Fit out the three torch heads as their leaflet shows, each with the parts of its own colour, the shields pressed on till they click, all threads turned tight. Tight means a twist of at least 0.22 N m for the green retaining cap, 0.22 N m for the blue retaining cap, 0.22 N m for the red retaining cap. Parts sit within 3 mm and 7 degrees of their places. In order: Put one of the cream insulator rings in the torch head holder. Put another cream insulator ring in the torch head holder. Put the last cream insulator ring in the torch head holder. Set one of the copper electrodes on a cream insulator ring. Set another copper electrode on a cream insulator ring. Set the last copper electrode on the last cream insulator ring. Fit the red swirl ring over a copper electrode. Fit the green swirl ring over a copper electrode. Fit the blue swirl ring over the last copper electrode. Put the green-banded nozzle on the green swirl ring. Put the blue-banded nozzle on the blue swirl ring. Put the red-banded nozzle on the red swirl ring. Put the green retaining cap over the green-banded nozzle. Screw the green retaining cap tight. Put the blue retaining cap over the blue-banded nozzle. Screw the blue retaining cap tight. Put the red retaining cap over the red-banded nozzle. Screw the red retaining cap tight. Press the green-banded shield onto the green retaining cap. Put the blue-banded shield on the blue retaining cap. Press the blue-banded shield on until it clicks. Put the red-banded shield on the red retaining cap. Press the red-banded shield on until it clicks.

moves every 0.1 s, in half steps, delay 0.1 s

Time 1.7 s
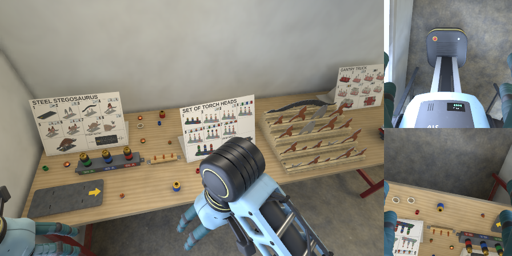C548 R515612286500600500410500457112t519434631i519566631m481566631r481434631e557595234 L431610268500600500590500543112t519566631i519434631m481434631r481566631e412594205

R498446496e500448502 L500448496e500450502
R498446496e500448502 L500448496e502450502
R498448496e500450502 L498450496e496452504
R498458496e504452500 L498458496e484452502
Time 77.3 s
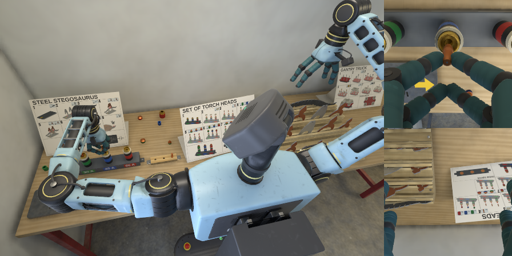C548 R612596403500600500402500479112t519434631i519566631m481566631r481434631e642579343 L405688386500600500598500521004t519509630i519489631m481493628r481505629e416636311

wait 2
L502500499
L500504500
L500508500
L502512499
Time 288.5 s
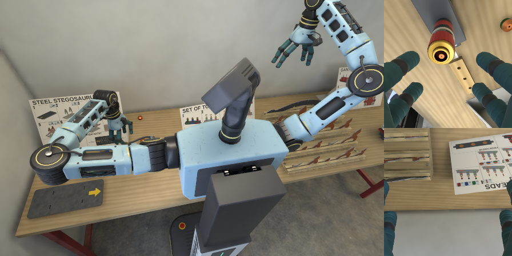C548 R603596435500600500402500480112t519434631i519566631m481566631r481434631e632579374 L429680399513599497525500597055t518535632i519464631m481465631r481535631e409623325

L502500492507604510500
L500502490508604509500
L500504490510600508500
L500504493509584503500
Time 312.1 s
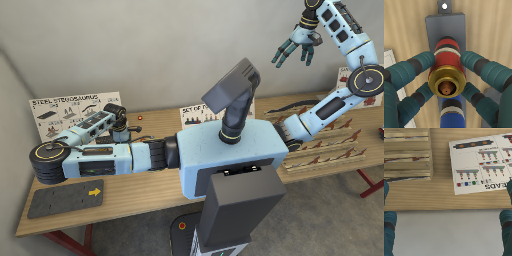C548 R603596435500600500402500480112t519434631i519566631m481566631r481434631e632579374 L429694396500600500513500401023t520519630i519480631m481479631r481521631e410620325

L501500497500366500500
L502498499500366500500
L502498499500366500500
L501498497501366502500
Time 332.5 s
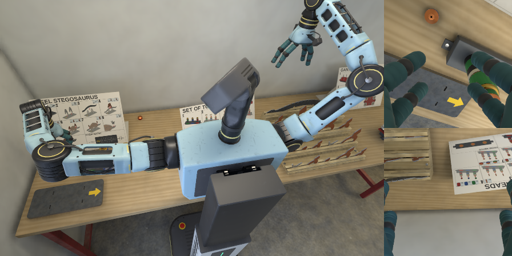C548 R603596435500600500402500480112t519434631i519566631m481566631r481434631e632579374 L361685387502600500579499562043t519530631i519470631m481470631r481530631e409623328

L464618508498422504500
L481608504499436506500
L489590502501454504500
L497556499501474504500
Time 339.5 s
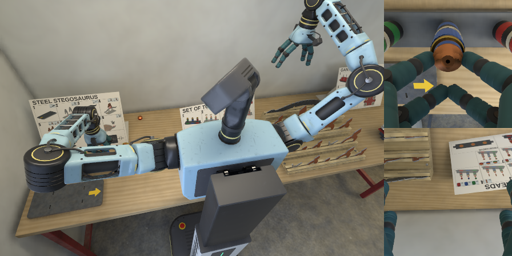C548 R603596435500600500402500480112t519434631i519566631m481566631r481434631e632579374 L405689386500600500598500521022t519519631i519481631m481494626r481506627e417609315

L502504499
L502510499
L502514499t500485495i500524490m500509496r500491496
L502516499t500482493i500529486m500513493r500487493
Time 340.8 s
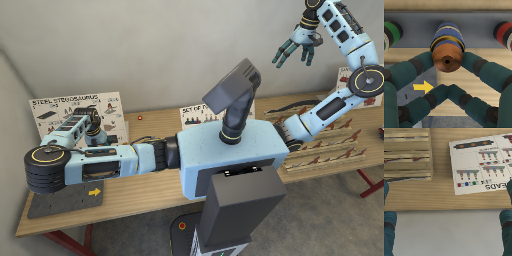C548 R604596434500600500402500480112t519434631i519566631m481566631r481434631e632579374 L405689386499600501598501521020t519518630i519481630m481495626r481505626e417610314

hold
L503496501
hold
hold
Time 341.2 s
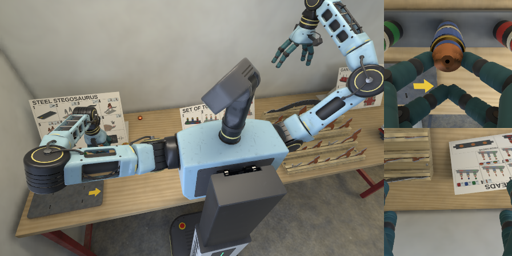C548 R603596434500600500402500480112t519434631i519566631m481566631r481434631e632579374 L405689386500600500598500521021t519518630i519481630m481495626r481505626e417610314

Lt500479491i500533483m500520487r500480487
Lt500492497i500512496m500507496r500493496
Lt500501500i500499500m500499500r500501500
Lt500503500i500497500m500497500r500503500
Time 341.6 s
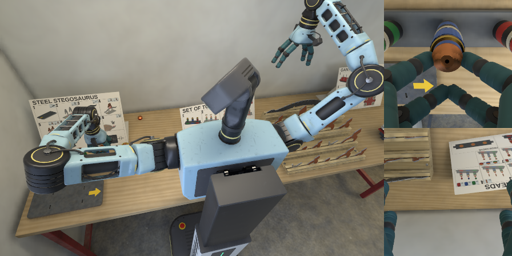C548 R603596434500600500402500480112t519434631i519566631m481566631r481434631e632579374 L405689386500600500598500521022t519518630i519480631m481495626r481505626e417610314

Lt500505500i500496499m500496500r500504500
Lt500509501i500493500m500485503r500515503
Lm500484504r500516504
Lt500503501i500497500m500486503r500514503
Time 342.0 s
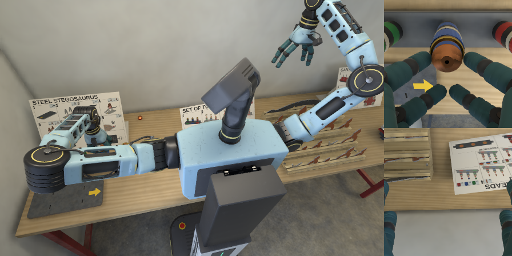C548 R603596435500600500402500480112t519434631i519566631m481566631r481434631e632579374 L405689386500600500598500521033t519524630i519475631m481489627r481511627e417610314

Lm500491502r500509502
Li500501500
hold
Lm500498500r500502500
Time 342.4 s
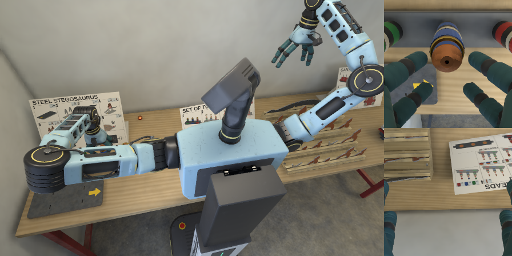C548 R603596435500600500402500480112t519434631i519566631m481566631r481434631e632579374 L405689386500600500598500521038t519527631i519473631m481474631r481526631e417610314

hold
Lm500499500
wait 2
L502486499
L502474499
L502466499
L499468498
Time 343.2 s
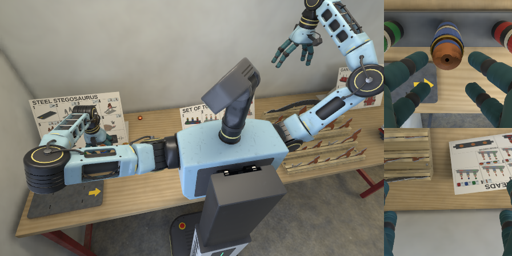C548 R603596435500600500402500480112t519434631i519566631m481566631r481434631e632579374 L405687386500600500598500521038t519527631i519473631m481473631r481527631e417610314

L499478498
hold
hold
hold
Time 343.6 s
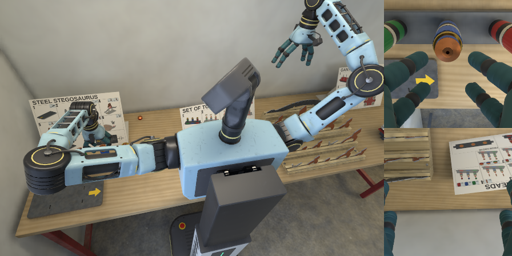C548 R603596435500600500402500480112t519434631i519566631m481566631r481434631e632579374 L405683386500600500598500521038t519527631i519473631m481473631r481527631e418609313

L502500499t500494500i500506500m500505500r500494500
L502502499t500488500i500512500m500511500r500488500
Lt500488500i500512500m500511500r500488500
L502504499t500489500i500512500m500512500r500488500
L502504499t500495500i500505500m500505500r500495500
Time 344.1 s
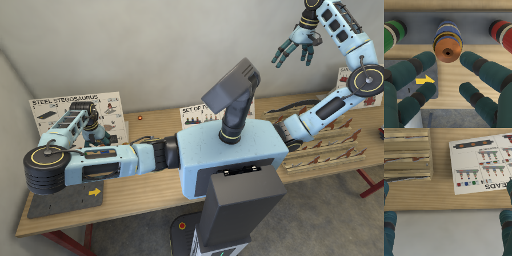C548 R603596435500600500402500480112t519434631i519566631m481566631r481434631e632579374 L405683386500600500598500521019t519517631i519482631m481481631r481518631e418609313

L501506497t500496500i500505500m500505500r500495500
L501504497t500497499i500504499m500504499r500496499
L501504497t500491496i500513495m500513495r500487495
L503504498t500497499i500504499m500504499r500496499
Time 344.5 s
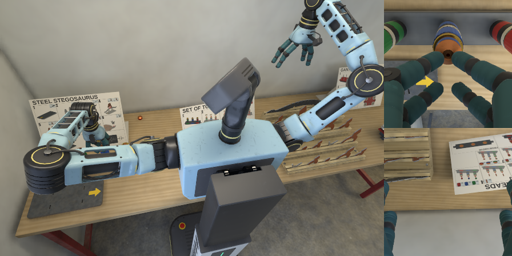C548 R603596435500600500402500480112t519434631i519566631m481566631r481434631e632579374 L405684386500600500598500521005t519511631i519489631m481488631r481511631e417609314

L503504498t500502501i500498501m500499501r500502501
Li500496502
Li500496502
Li500496502
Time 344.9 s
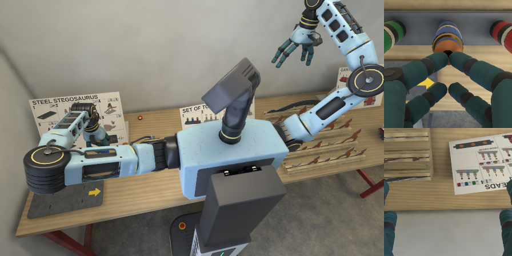C548 R603596435500600500402500480112t519434631i519566631m481566631r481434631e632579374 L405685386500600500598500521001t519509631i519492630m481491630r481509630e417609314

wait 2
L502502499
L502504499
L500508500
L500512500
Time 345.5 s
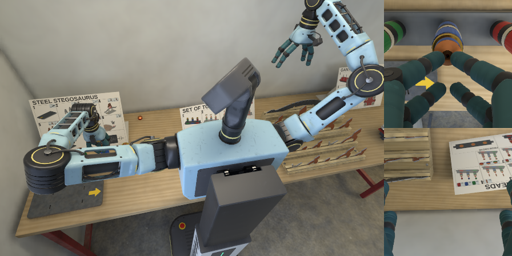C548 R604596435500600500402500480112t519434631i519566631m481566631r481434631e632579374 L405685386500600500598500521005t519510631i519489631m481490631r481510631e417609314

L500514500
L499516498t500501501
L499516498
L500516500i500500501
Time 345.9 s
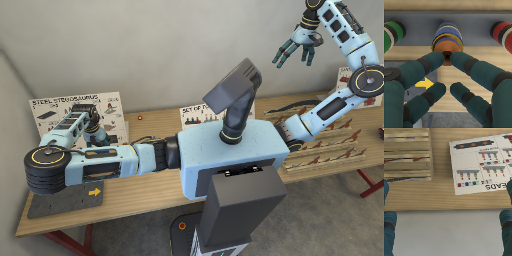C548 R604596434500600500402500480112t519434631i519566631m481566631r481434631e632579374 L405685386499600501598501521005t519510631i519489631m481490631r481510631e417609314

L500514500496500498500
L500510500t499501501
L499506498t499502501i500501501
L499502498
L500500500
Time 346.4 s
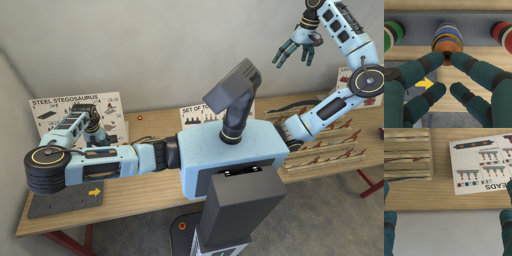C548 R604596434500600500402500480112t519434631i519566631m481566631r481434631e632579374 L405685386499600501598500521005t518510631i519489631m481490631r481510631e417609314

hold
L502500499
Lt501500500
Li500501500
Lt501499499
L502500499i500501499
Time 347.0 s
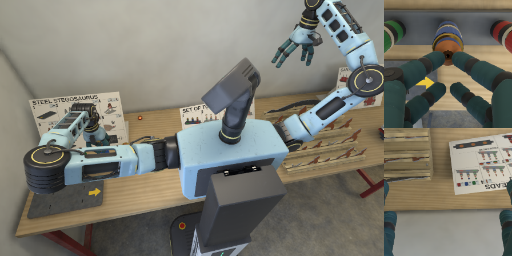C548 R603596435500600500402500480112t519434631i519566631m481566631r481434631e632579374 L405685386500600500598500521006t518511632i519489632m481490631r481510631e417609314

L502494499
L502488499
hold
hold
hold
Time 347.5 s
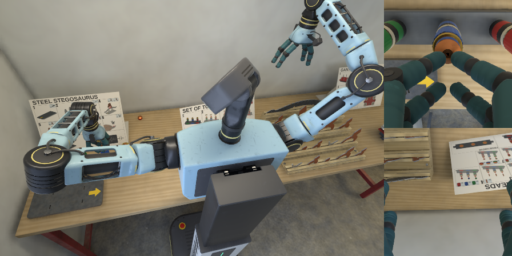C548 R603596435500600500402500480112t519434631i519566631m481566631r481434631e632579374 L405684386500600500598500521004t519510631i519490631m481490631r481510631e417609314

Li500499500
hold
Lt500506500i500493500m500493500r500507500
Lt500517500i500483500m500482500r500518500
Li500484500
Lm500488500
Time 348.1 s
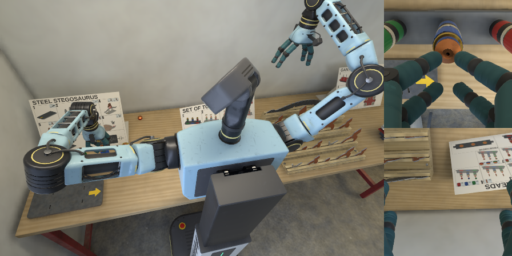C548 R603596435500600500402500480112t519434631i519566631m481566631r481434631e632579374 L405684386500600500598500521017t519517631i519484631m481484631r481516631e417609314

Lr500505500
hold
hold
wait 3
L514482503t500503500i500497500m500498500r500503500
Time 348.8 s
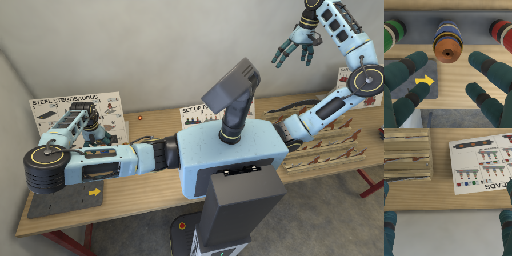C548 R603596435500600500402500480112t519434631i519566631m481566631r481434631e632579374 L405684386500600500598500521039t519527631i519472631m481472631r481527631e417609314

L530468511503500501500
L561466528507500503500i500498500m500498500r500502500
L587478545511500502500
L603490560513500501500
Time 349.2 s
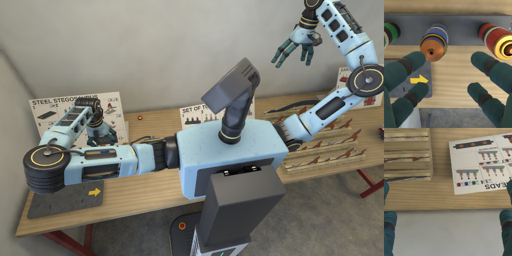C548 R603596435500600500402500480112t519434631i519566631m481566631r481434631e632579374 L412679390499600502598501521043t519530631i519470631m481471631r481530631e417609314

L605496571514500500500
L597500581516502501500
L590504588517500503500
L580508598518500502500
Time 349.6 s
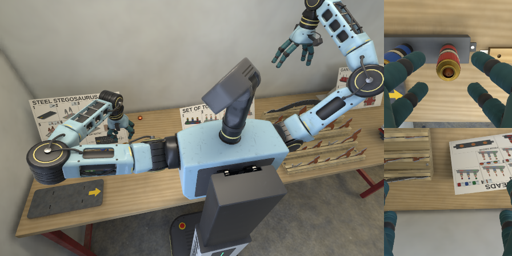C548 R604596435500600500402500480112t519434631i519566631m481566631r481434631e632579374 L427678401498600509598501521044t519530631i519470631m481470631r481530631e412616322

L570510605521500502500
L555514611521500502500e502640623
L543516616521500502500
L529520619521500505500
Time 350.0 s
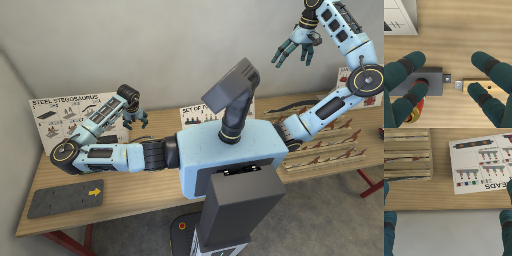C548 R603596435500600500402500480112t519434631i519566631m481566631r481434631e632579374 L439680420496598519598500521044t519530631i519470631m481470631r481530631e407641343

L517524620521500505500
L500528619522500507500
L486532617523500506500
L472538614522500504500
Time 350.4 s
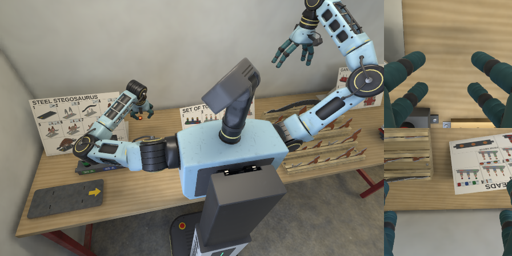C548 R604596435500600500402500480112t519434631i519566631m481566631r481434631e632579374 L442685445493595532598500521044t519530631i519470631m481470631r481530631e412654361

L461544609521502505500
L453550605521502505500
L449556598519500506500
L448568590519500506500
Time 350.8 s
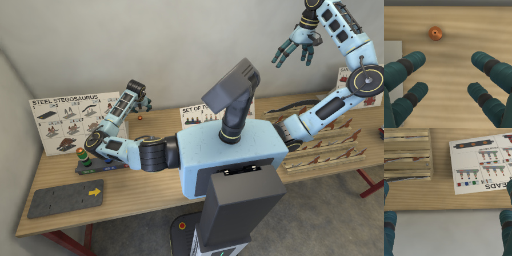C548 R604596435500600500402500480112t519434631i519566631m481566631r481434631e632579374 L437692463492591540598499521044t519530631i519470631m481470631r481530631e417659370

L450574578518500505500
L459576557515500504500
L472568537512500504500
L485546517
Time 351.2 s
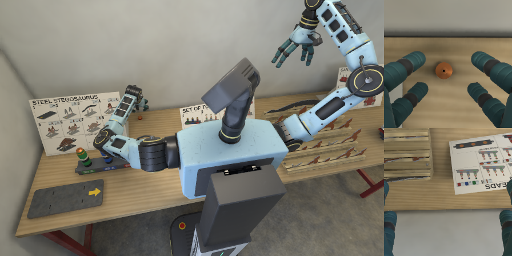C548 R604596435500600500402500480112t519434631i519566631m481566631r481434631e632579374 L428706479490587549598499521044t519530631i519470631m481470631r481530631e423663376

hold
L496506498
hold
hold
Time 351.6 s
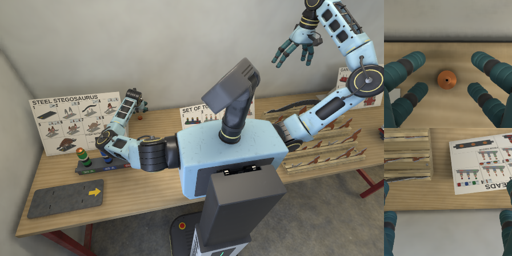C548 R604596435500600500402500480112t519434631i519566631m481566631r481434631e632579374 L426710480489585551598500521044t519530631i519470631m481470631r481530631e424665376

hold
hold
L499498498
L498498497
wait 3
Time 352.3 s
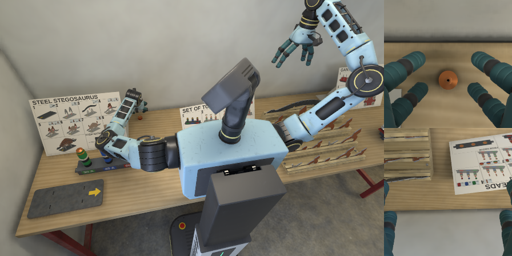C548 R604596435500600500402500480112t519434631i519566631m481566631r481434631e632579374 L426710480489585551598500521044t519530631i519470631m481470631r481530631e424665376

L500524500
L501548504
L502566506
L500564507
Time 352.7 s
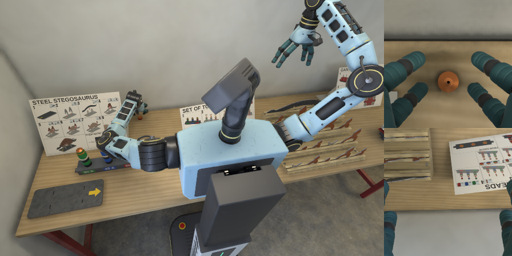C548 R604596435500600500402500480112t519434631i519566631m481566631r481434631e632579374 L426716481489585551598500521044t519530631i519470631m481470631r481530631e425666376

L501544504
hold
L502504499
L501500497
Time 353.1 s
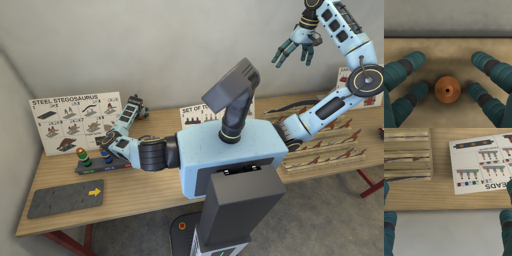C548 R604596435500600500402500480112t519434631i519566631m481566631r481434631e632579374 L426723482489585551598500521044t519530631i519470631m481470631r481530631e427668378

hold
Lt500494500i500506500m500506500r500494500
Lt500488500i500512500m500512500r500488500
Lt500489500i500512500
Lt500499500i500503500m500503500r500497500
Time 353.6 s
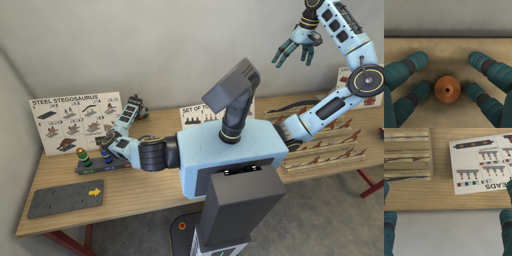C548 R604596435500600500402500480112t519434631i519566631m481566631r481434631e632579374 L426723482489585551598500521038t519527631i519473631m481472631r481527631e427668378

Lt500496499i500508498m500508498r500492498
Lt500493498i500511496m500512496r500488496
Lt500492498i500512496m500513496r500487496
Li500507497
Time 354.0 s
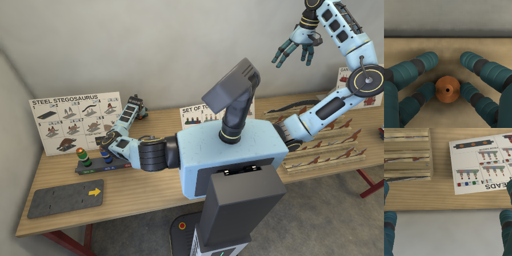C548 R604596435500600500402500480112t519434631i519566631m481566631r481434631e632579374 L426723482489585551598500521020t519519630i519483630m481479631r481520631e427668378

Li500503499
hold
hold
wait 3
L502472492500502500500
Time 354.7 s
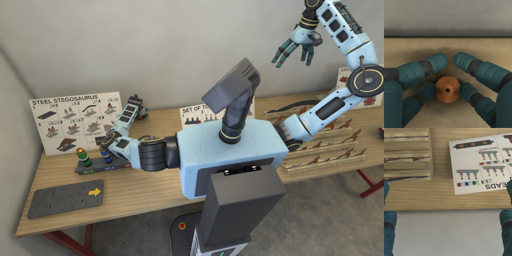C548 R604596435500600500402500480112t519434631i519566631m481566631r481434631e632579374 L426723482489585551598500521005t519513629i519492627m481480631r481520631e427668378

L504440485500504500500
L510406472501512502500
L518390459500520500500e462472466
L528386442500530500500
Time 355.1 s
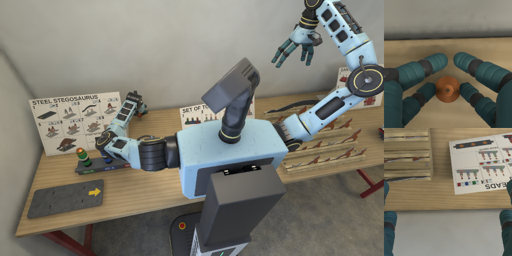C548 R604596435500600500402500480112t519434631i519566631m481566631r481434631e632579374 L427712479491585552599500517005t519513629i519492627m481480631r481520631e424666375

L535392427500536500500
L539404412500540500500
L541418401500542500500
L540432389499546498500
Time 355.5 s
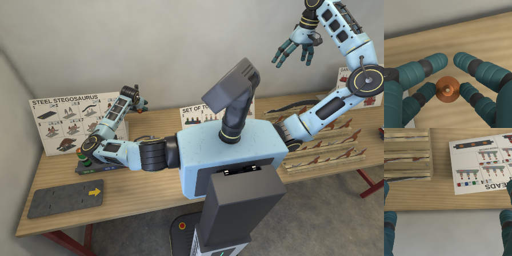C548 R604596435500600500402500480112t519434631i519566631m481566631r481434631e632579374 L434694466502585553600501495004t519513629i519492627m481480631r481520631e416659365

L536442380499548498500
L527450374499548498500
L520458370499548498500
L511466368498550497500
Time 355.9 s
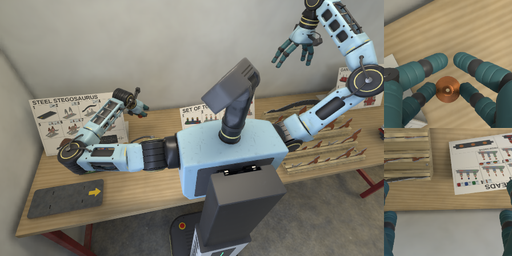C548 R603596435500600500402500480112t519434631i519566631m481566631r481434631e632579374 L440684445516584552595501468004t519513629i519492627m481480631r481520631e408647347

L502472365498548497500
L487478365499546498500
L474484367499542498500
L460490372501538497500
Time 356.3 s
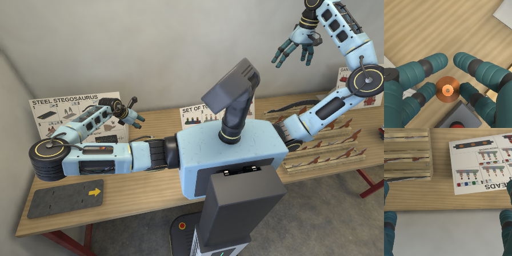C548 R603596435500600500402500480112t519434631i519566631m481566631r481434631e632579374 L440679421530584544582501442004t519513629i519492627m481480631r481520631e410618326

L453498379499534496500
L455510403499526498500
L464520430499518498500
L478518462
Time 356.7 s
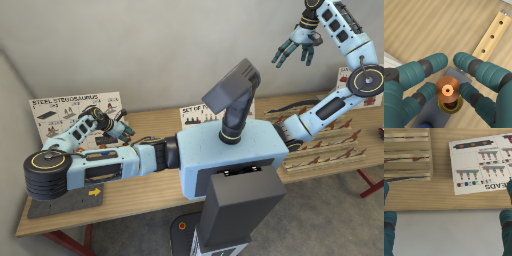C548 R603596434500600500402500480112t519434631i519566631m481566631r481434631e632579374 L433680402539584539569501428004t519513629i519492627m481480631r481520631e420608310

L491508484497506499500
hold
hold
L501500497
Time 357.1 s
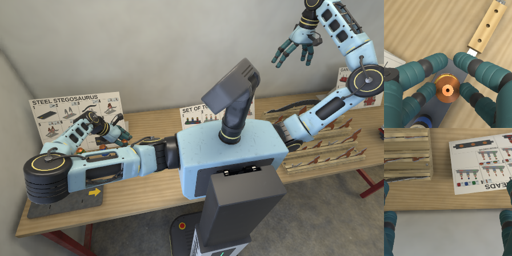C548 R603596435500600500402500480112t519434631i519566631m481566631r481434631e632579374 L431682398541584536567500426004t519513629i519492627m481480631r481520631e421609308

hold
L501502497
L500504500
L500508500
L500512500
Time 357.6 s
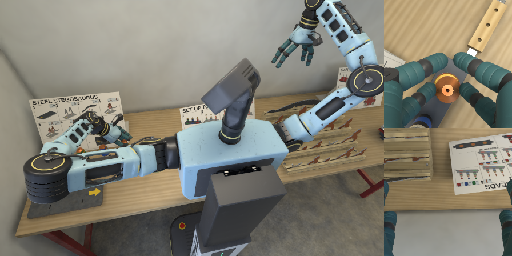C548 R603596435500600500402500480112t519434631i519566631m481566631r481434631e632579374 L431682398540584536567500426004t519513629i519492627m481480631r481520631e421609308

L502514499
L502514499
L502512499
L501510497
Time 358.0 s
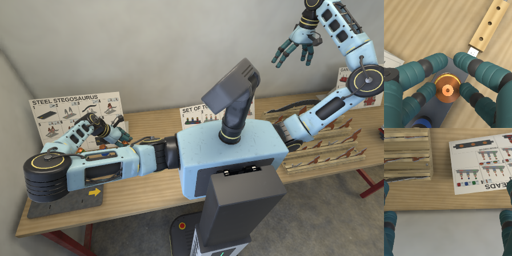C548 R603596435500600500402500480112t519434631i519566631m481566631r481434631e632579374 L431685399541584536567500426004t519513629i519492627m481480631r481520631e420609309

hold
hold
hold
hold
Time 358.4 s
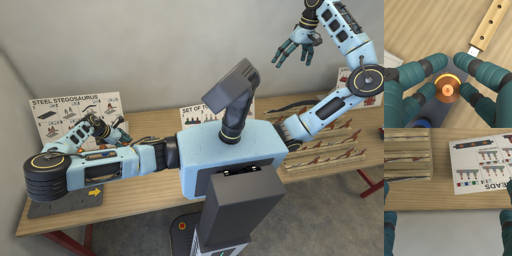C548 R603596435500600500402500480112t519434631i519566631m481566631r481434631e632579374 L431686399540584536567500425004t519513629i519492627m481480631r481520631e420610309

hold
hold
L504498499
hold
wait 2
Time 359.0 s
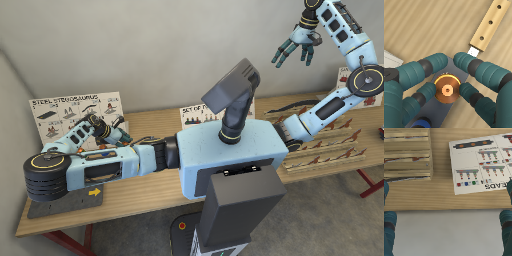C548 R603596435500600500402500480112t519434631i519566631m481566631r481434631e632579374 L431686399540584536567500426004t519513629i519492627m481480631r481519631e420610309

Lt500501500i500498501m500510497r500490497
Lt500507502i500491503m500503499r500497499
Lt500512502i500484503m500496500r500505500
Lt500513502i500483503m500493501r500508501
L502500499m500493501r500508501
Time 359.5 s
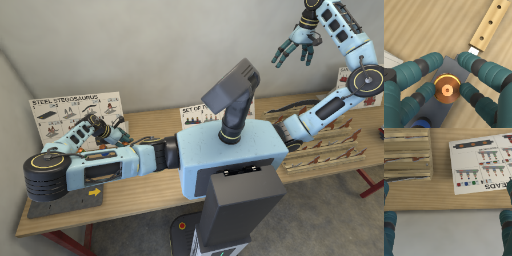C548 R603596435500600500402500480112t519434631i519566631m481566631r481434631e632579374 L431686399540584536567500426018t519519630i519485629m481479631r481521631e420610309

Lm500495500r500505500
Lm500498500r500502500
hold
hold
hold
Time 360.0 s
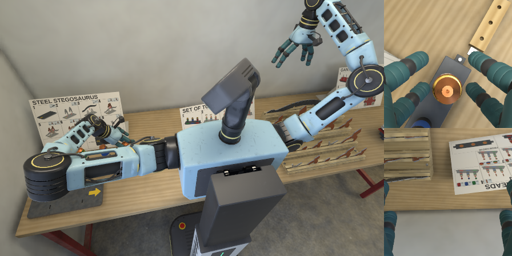C548 R603596435500600500402500480112t519434631i519566631m481566631r481434631e632579374 L431686399540584536567500426038t519527631i519473631m481472631r481528631e420610309

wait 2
L502482499498500504500
L502468499491500511500
L507470503474500530500
L511484505456500550500
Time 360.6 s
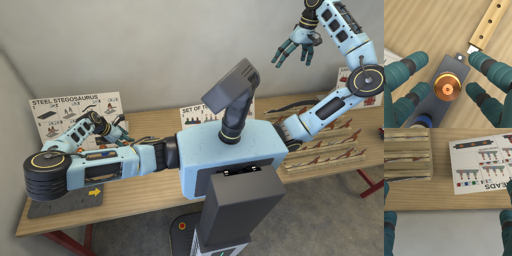C548 R603596435500600500402500480112t519434631i519566631m481566631r481434631e632579374 L431683399537587533567500426038t519527631i519473631m481472631r481528631e420608309

L513498508447500561500e460496593
L510504510450500559500e450528603
L504502509470498540500
L501500504486498519500
